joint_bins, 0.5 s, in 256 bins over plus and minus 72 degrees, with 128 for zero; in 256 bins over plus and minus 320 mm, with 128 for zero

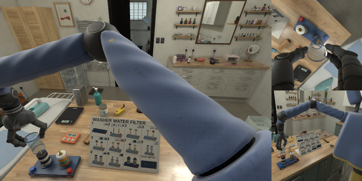R joints 110 -18 -108 75 -71 24 79, 681 381 249, 0 0 -100, -26 97 0, 51, tips 0 -38 177, 15 36 178, -15 36 178. Torso joints 801. Base. Camera 145 -23 781, 83 -22 -51, -25 -97 0

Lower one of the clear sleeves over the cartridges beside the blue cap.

123 127 126 127 130 124 128 61 128 128 128 128 128 128 128 128 128 128 128 128 128
